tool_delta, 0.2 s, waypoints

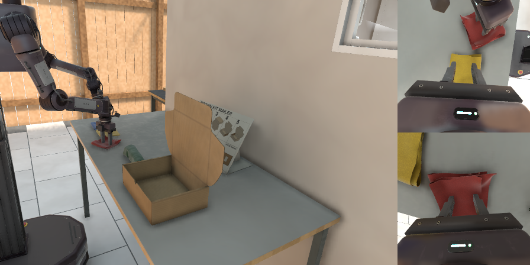R -494 646 1514, 1 100 0, 87 -1 -49, 46. L -542 546 1658, 37 90 -24, -83 20 -52, 37. Base. Camera 1461, 2 34 94, 100 -6 0

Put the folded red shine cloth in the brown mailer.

R493495504500500484499 L500499500499500499500 B500500500
